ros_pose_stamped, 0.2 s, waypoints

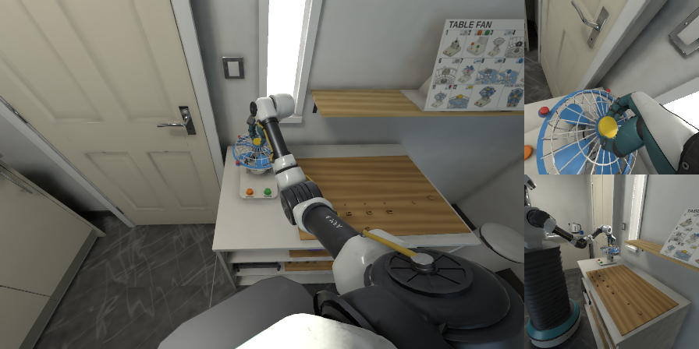R 649 -306 213, 1 1 -100, 99 17 1, 35, tips 15 21 124, 24 71 125, 6 71 125, -10 43 56, -22 42 51. Base. Head -26 47. Camera 72 -39 705, 60 -30 -74, -44 -90 1
pose: {position: {x: 0.6493, y: -0.3057, z: 0.2127}, orientation: {x: 0.645, y: 0.764, z: 0.004, w: 0.001}}
gripper: {position: 0.0352}
thumb: {thumb_x: 0.0146, thumb_y: 0.0206, thumb_z: 0.1239}
index: {index_x: 0.0237, index_y: 0.0710, index_z: 0.1249}
middle: {middle_x: 0.0061, middle_y: 0.0707, middle_z: 0.1248}
ring: {ring_x: -0.0099, ring_y: 0.0429, ring_z: 0.0560}
little: {little_x: -0.0218, little_y: 0.0419, little_z: 0.0506}
base: {forward: 0.0000, left: 0.0000, turn_left: 0.000}
head: {pan: -0.455, tilt: 0.822}

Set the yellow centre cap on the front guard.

pose: {position: {x: 0.6493, y: -0.3057, z: 0.2115}, orientation: {x: 0.645, y: 0.765, z: 0.003, w: 0.000}}
gripper: {position: 0.0204}
thumb: {thumb_x: 0.0156, thumb_y: 0.0241, thumb_z: 0.1235}
index: {index_x: 0.0232, index_y: 0.0690, index_z: 0.1254}
middle: {middle_x: 0.0061, middle_y: 0.0688, middle_z: 0.1248}
ring: {ring_x: -0.0100, ring_y: 0.0431, ring_z: 0.0560}
little: {little_x: -0.0214, little_y: 0.0419, little_z: 0.0505}
base: {forward: 0.0000, left: -0.0001, turn_left: 0.000}
